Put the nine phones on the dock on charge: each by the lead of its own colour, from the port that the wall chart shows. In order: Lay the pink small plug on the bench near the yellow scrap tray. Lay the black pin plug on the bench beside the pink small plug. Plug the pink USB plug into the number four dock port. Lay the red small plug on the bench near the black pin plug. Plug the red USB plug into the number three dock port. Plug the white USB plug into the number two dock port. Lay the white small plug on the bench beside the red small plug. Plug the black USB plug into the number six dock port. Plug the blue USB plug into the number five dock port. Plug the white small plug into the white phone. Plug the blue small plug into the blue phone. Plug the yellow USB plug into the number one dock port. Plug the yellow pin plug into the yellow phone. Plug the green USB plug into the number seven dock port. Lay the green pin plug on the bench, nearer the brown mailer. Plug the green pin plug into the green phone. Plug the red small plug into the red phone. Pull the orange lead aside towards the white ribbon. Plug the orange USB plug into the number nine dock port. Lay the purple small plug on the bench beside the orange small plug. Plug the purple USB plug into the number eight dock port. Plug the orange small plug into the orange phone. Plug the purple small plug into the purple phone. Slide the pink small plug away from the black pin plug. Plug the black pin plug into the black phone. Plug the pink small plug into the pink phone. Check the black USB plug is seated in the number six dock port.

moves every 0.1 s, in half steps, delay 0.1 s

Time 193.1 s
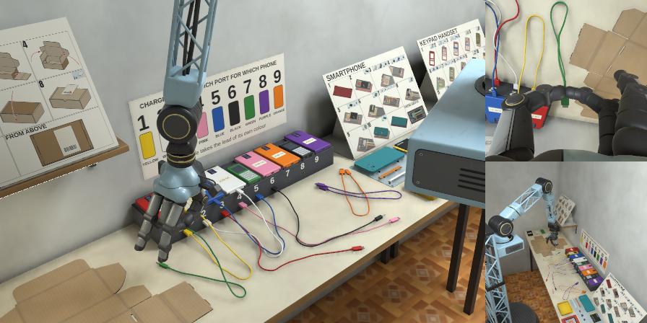C529 R453661485489599503440495420000t500488658i530595676m500507661r470605672e498487475

R601434524499506496500t500511493i500503498m500482488r500505496
R604444529500506497500i500503498r500505496
R606452532499506498500t500512492m500481487
R608458538499506498500i500501500
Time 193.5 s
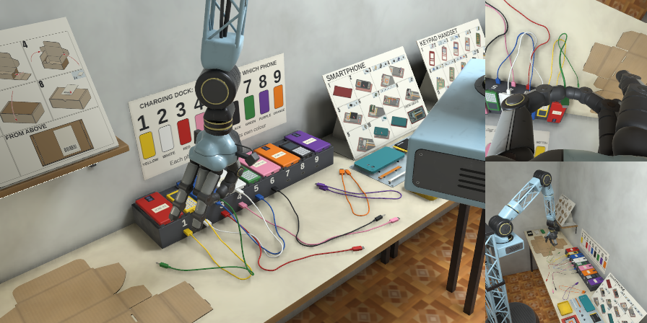C529 R475647490489599503437495423000t500488658i530598674m500507661r470605672e512469478

R609462543500504497500t500513492m500480486
R608468546500504497500i500498501r500505497
R606476552499506498500t500510494i500499500m500483489r500506496
R604484561499506498500t500508495i500502499m500487492r500507495
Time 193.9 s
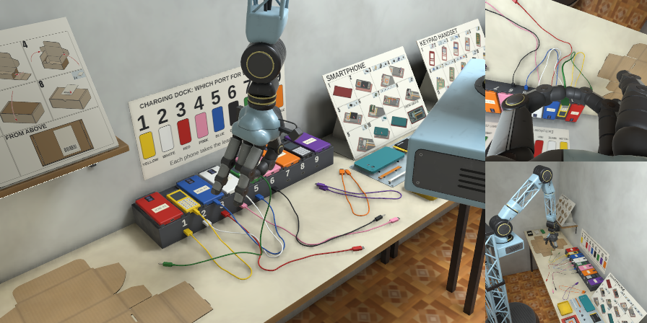C529 R498639499490599503434496425000t500488658i530598675m500507661r470606672e527459485

R602490567500506497500t500506496i500506497m500490494r500506495
R597496571500506497500t500504498i500510495m500493496r500508494
R595502575i500511494r500510493
R589512584499506498500i500509494r500510492
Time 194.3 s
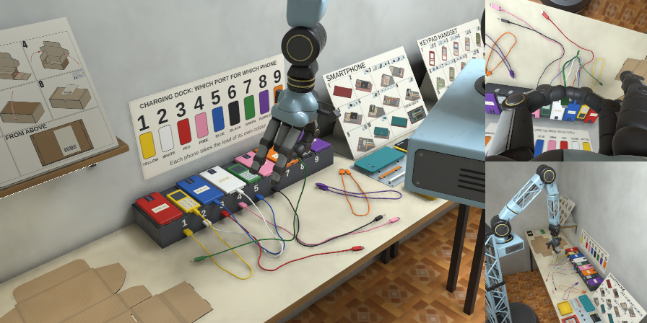C529 R520638513491600504431496428000t500488659i530606671m500507661r470609670e543455497

R580524588499508498500t500505497i500506496m500492495r500508494
R560540592500508497500
R536556592500508497500t500506496i500501499m500491494r500504497
R508572587500508497500i500499501m500490494
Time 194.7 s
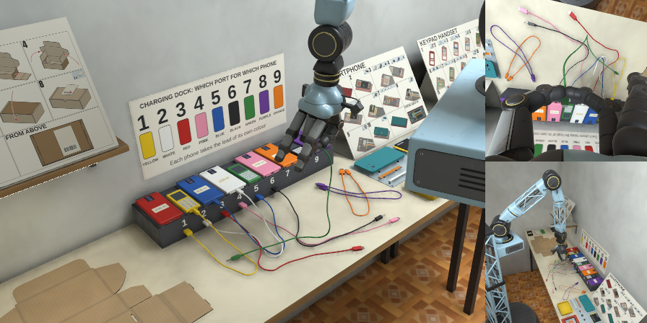C529 R536646535492600503427496432000t500488659i530613666m500507661r470617663e560464517

R485582582502506499500i500498501m500489493r500499500
R466588573502506499500t500507496i500498502
R458588569502506499500t500507495i500497502m500488492r500499501
R465592564503506500500t500508495m500487492r500494504
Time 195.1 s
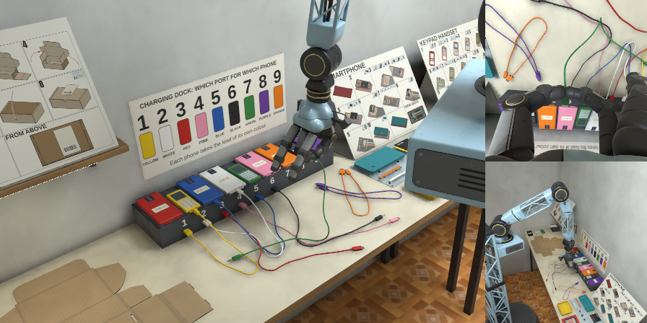C529 R532662550493600503424497435000t500488659i530612667m500507661r470616664e558479528

R480598561
R495600555503502500500t500509495i500498501m500486491r500497502
R503598549t500509494i500497502m500485490r500496502
R501582539t500510494i500497502m500484490r500495503
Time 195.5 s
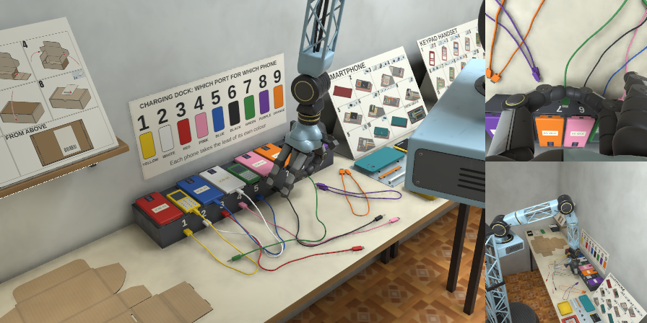C529 R529684563494600503422497437000t500488659i530608669m500507661r470611668e556501539

R492556530i500497502m500484489
R488530521t500510493i500497501m500483488r500496503
R491514511t500511493i500497501m500482488r500496502
R495506503i500496502r500496502e492508499
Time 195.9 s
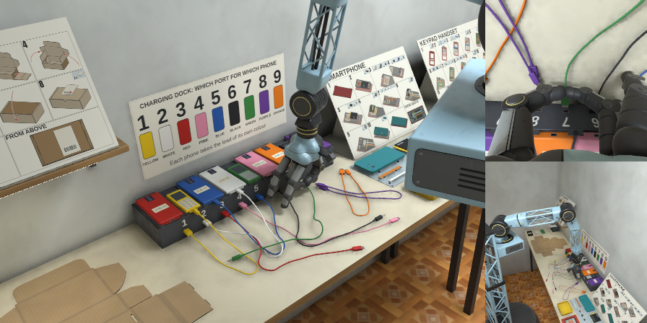C529 R528695570494600504422497437000t500488659i530604672m500507661r470605671e556515543

R498502501t500509494i500494503m500485490r500495502e493502497
R498502501t500507496i500493504m500488493r500493503e497502500
Ri500494503r500494503e500500500
hold
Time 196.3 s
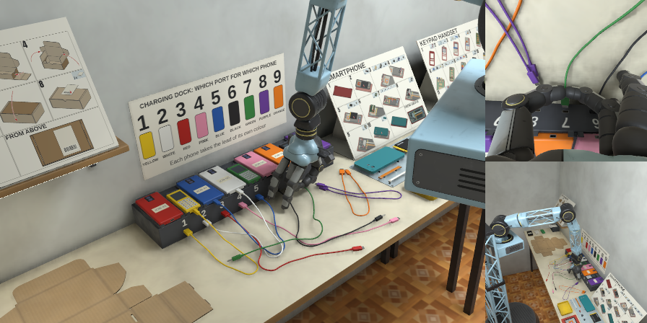C529 R527696570493600504422498437000t500488659i530598675m500507661r470598674e555516543

Ri500498501r500497501
hold
hold
R492498506502500496500i500499500
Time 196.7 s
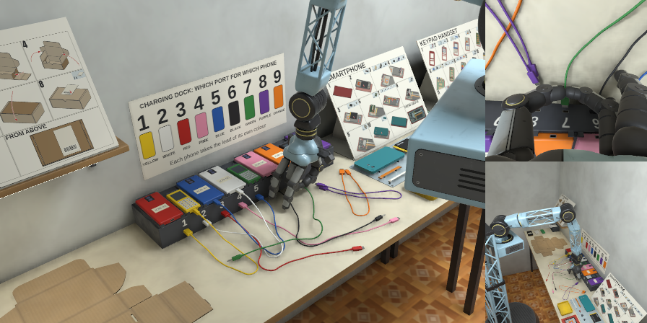C529 R527696570493600504422498437000t500488659i530595676m500507661r470594676e555516543

R483498514504498495500e457498481
R482500516504498495500t500508495m500487492e466506487
R486504512t500507495m500488492e488508496
R493504510e498508501
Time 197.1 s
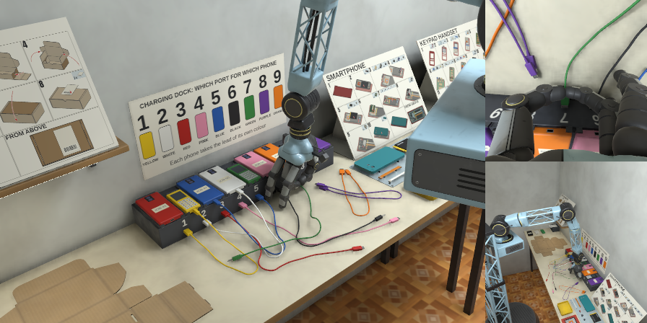C529 R524696573497600506423501436000t500488659i530594676m500507661r470594676e550517541

R490500510e498506501
R487498509t500508495m500487492e497504500
R487498509t500509494m500485490e497504500
Rt500511493m500483488e500502500
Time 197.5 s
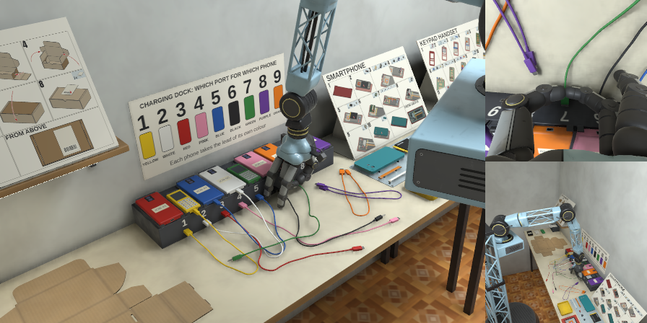C529 R523696574497600506423502437000t500488659i530594676m500507661r470594676e550518542

Rt500512492m500481487
Rt500513491m500479485
Rt500515490m500477483
hold
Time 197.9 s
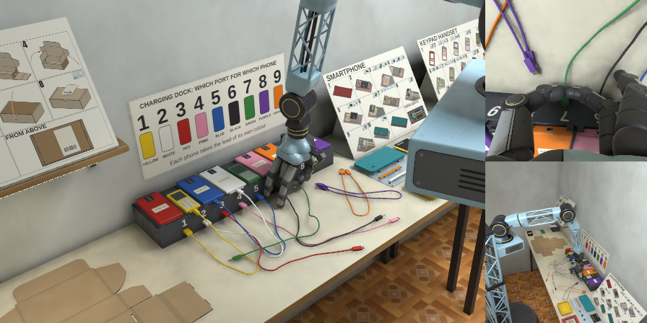C529 R523696574497600506423502437000t500488659i530594676m500507661r470594676e550518542

hold
R490498507494496509500e551506523
R487498509487494516500e600520544
R489498515485494520500t500514491m500479485e617530547
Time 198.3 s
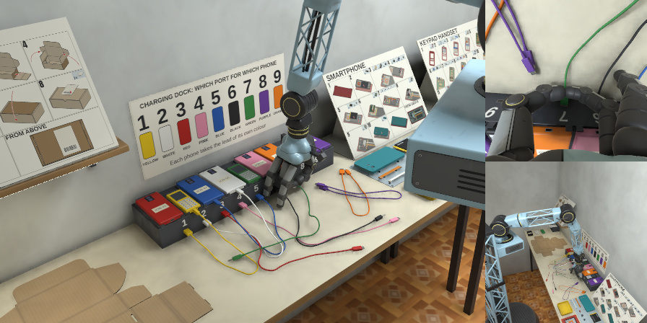C529 R523696574494600503424497436000t500488659i530594676m500507661r470594676e554519543

R486496515490496517500t500511493i500502499m500482488r500502500e589524532
R485496510494498509500t500509494i500505498m500485490r500505498e545514515
Rt500510494i500507497r500507497
Ri500506497m500484489r500506497
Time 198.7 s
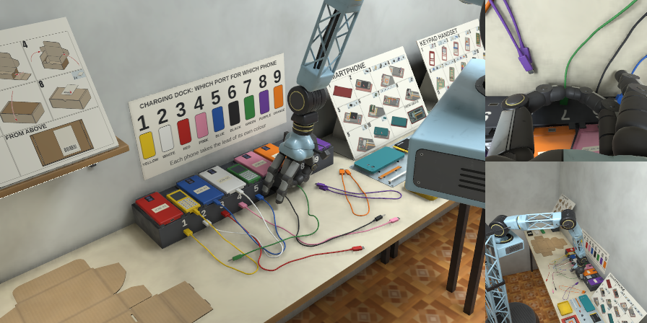C529 R522696575485599496426486435000t500488659i530597675m500507661r470597675e570523549

hold
Rt500511493m500482488
Rt500512493
R493498505t500509494i500504498m500486490r500504498
R500498500500500500500t500502497i500512493m500497495r500509494
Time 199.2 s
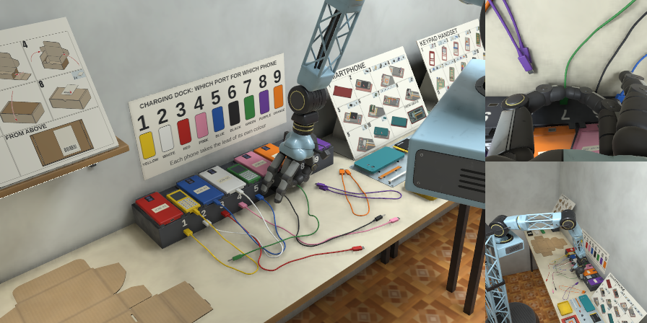C529 R522696575485599496426486435000t500488659i530602672m500507661r470602673e571523550

R503498498t500495499i500519487m500507498r500519487
R504498495t500493499i500518487m500510499r500519487
R507494493t500493500m500511500r500514490
R511488487t500496500m500506501
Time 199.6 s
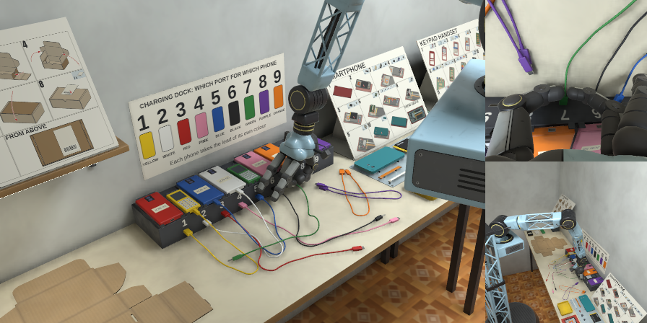C529 R522695574485599496426486435010t500483658i530623658m500515660r470623658e571521549

R516466481m500502500
R518438477i500501499
R509412474500496500500m500499500
R495402472500490500500
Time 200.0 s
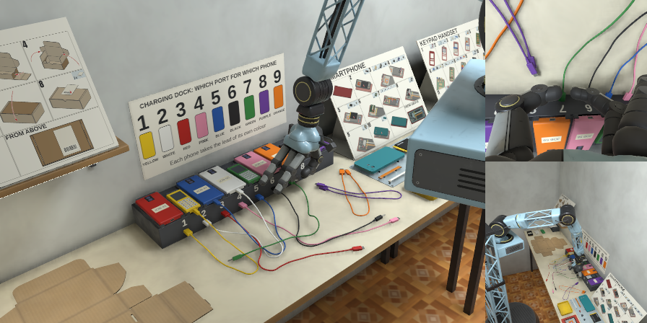C529 R525683569485599496426486434013t500481658i530624657m500517660r470624657e573508547

R472426451500474500500
R449466421502456499500
R436494403503446498500
R433500398503444498500
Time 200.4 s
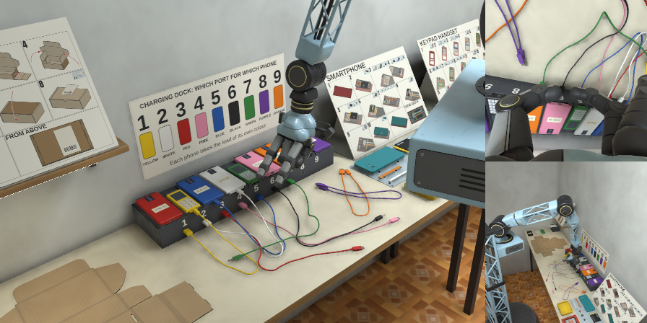C529 R516673554487599494448488415013t500481658i530625657m500516660r470624658e565498540

R435498399502446499500
R437498400503446500500
R437500400503446500500
R435500399503446500500
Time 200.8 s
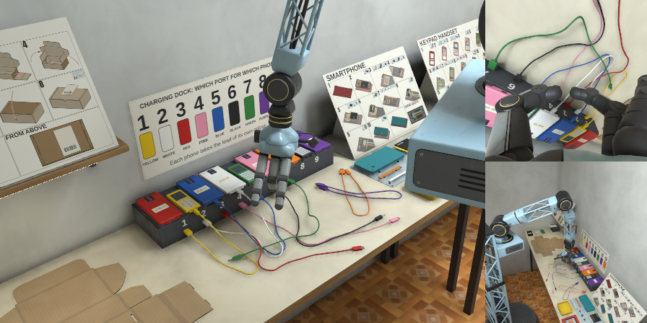C529 R504673535489599492482490402013t500481658i530625657m500516660r470624658e552496535

R438500399504444502500
R438498399504444502500
R437500400504448502500
R439504404502450503500
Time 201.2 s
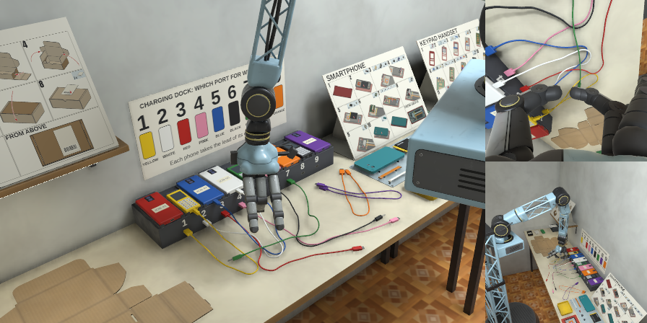C529 R490673513492599491524493403013t500481658i530625657m500516660r470624658e534494523

R453514423501464502500
R471524452500482500500
R484522474500494500500
R492514489
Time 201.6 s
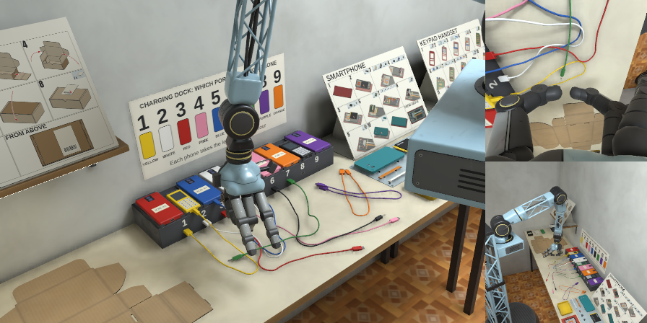C529 R481677499493599490546494411013t500481658i530625657m500516660r470624658e520497514

hold
R500502497
R500500500500498500500
hold
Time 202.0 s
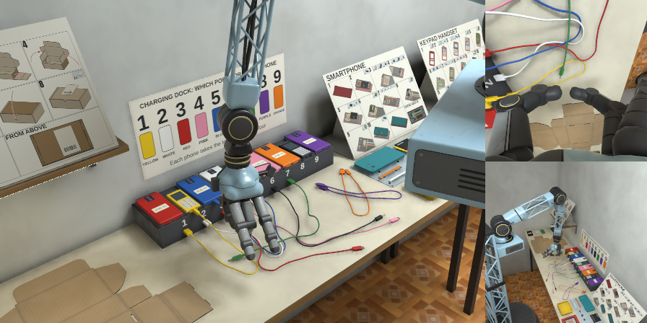C529 R481678498493599490546495411013t500481658i530625657m500516660r470624658e518499512

hold
R509508506500514500500
R515524511500526500500
R514556510500524500500
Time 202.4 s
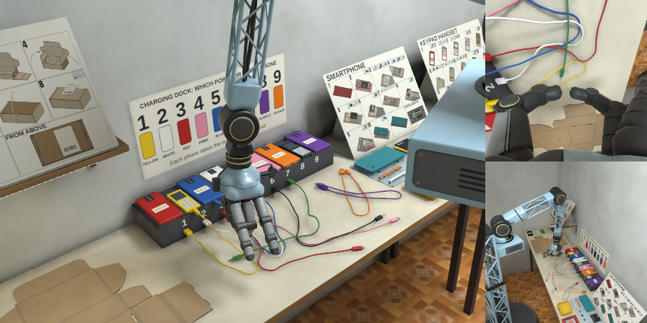C529 R482679499493599491540494408013t500481658i530625657m500516660r470624658e517499512

R510584507500518500500
R505586504
R501570502501502502500
R501546502
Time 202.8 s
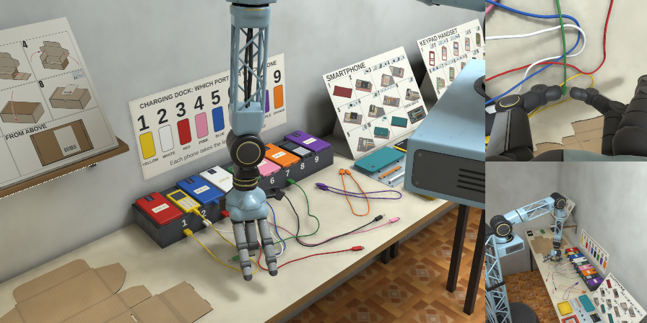C529 R483696500492599491530494405013t500481658i530625657m500516660r470624658e510511510

R500528500
R500514500
R502508499
hold
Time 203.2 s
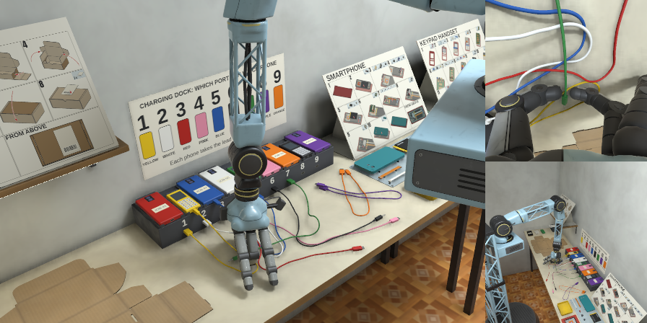C529 R483701500491599491530494405012t500481658i530625657m500516659r470624658e506518509

Rm500501501
Rt500501501
Rm500501502
hold
hold
